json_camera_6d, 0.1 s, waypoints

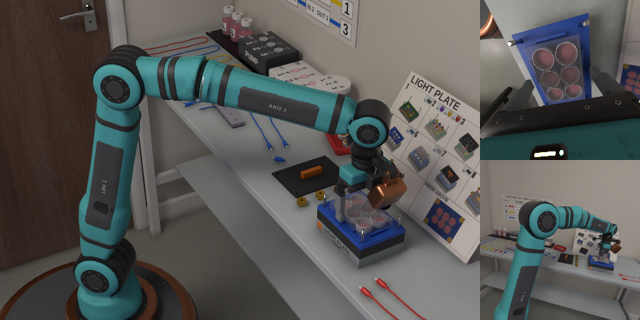R 278 108 1642, 2 83 56, 88 -28 39, 110. Base. Camera 1110, -2 -83 -56
{"arm": {"position": [0.278, 0.108, 1.642], "rotation": [-0.475, -0.485, 0.735, 0.880, -0.276, 0.387], "gripper": 0.110}, "base": [0.000, 0.000, 0.000]}

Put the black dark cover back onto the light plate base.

{"arm": {"position": [0.271, 0.065, 1.635], "rotation": [-0.606, -0.436, 0.665, 0.795, -0.355, 0.492], "gripper": 0.110}, "base": [0.000, -0.001, 0.000]}
